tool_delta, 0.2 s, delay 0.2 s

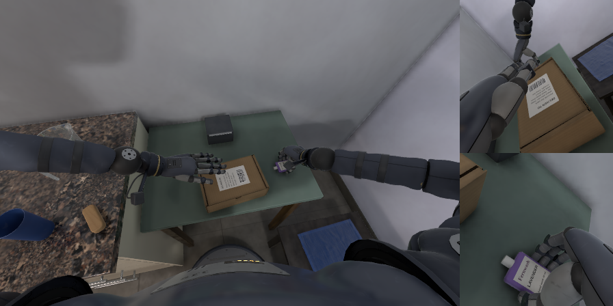R 233 650 378, -5 100 -2, -28 0 96, 45, tips 16 15 124, 21 75 125, 4 75 125, -12 74 122, -27 72 109. L -108 536 246, 26 96 2, -93 26 -25, 29, tips 56 -104 74, 27 -144 96, 5 -151 105, -18 -145 97, -40 -123 85. Base. Head -6 56. Camera 670, 0 83 56, 100 0 0

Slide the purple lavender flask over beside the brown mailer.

R532501492500500500485t500515498i500492499m500496499r500497500l500499500 L500500500500500500501t500500501i500500500m500497496r500500501l500500500 B500500500 E499500
